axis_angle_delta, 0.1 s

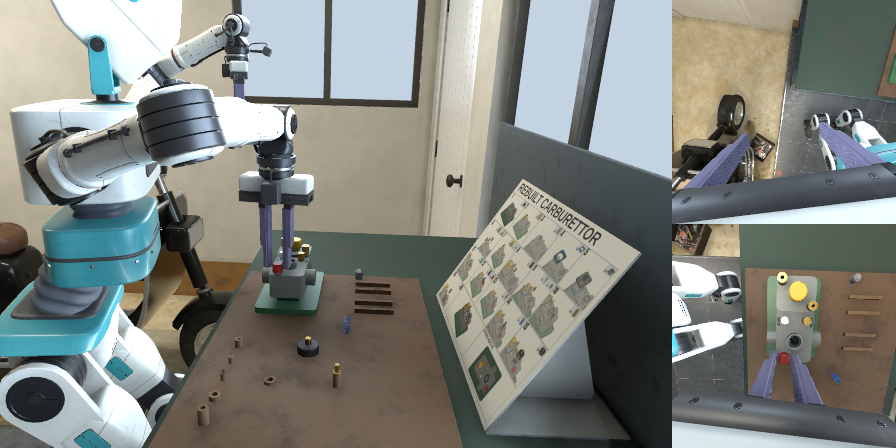R 381 -196 113, 0 0 -100, 93 -38 0, 26. L 336 414 318, 0 0 -100, 0 -100 0, 128. Base. Camera 293 -1062 455, 21 93 -29, 98 -22 2

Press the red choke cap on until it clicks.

right position: 0.0 0.0 0.0; rotation: 0.75 -0.11 -0.65 0.1; gripper: 0.0
left position: 0.0 0.0 0.0
base: 0.0 0.0 0.0
